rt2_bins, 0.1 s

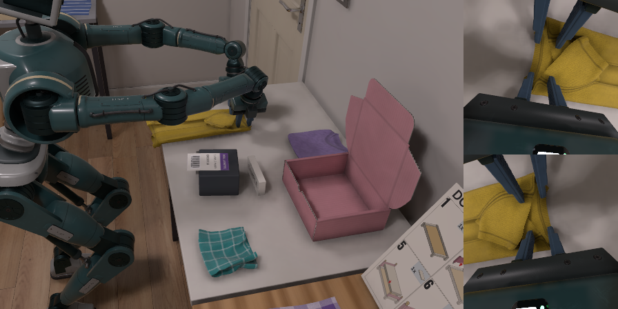R 617 -32 17, -5 31 -95, 100 5 -3, 28. L 612 46 17, -2 -34 -94, -100 -4 4, 28. Base. Camera 271 -1209 830, 20 76 -61, 97 -23 3

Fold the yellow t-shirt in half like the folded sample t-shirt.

0 127 128 128 128 127 128 196 127 128 128 128 128 128 196 128 128 128
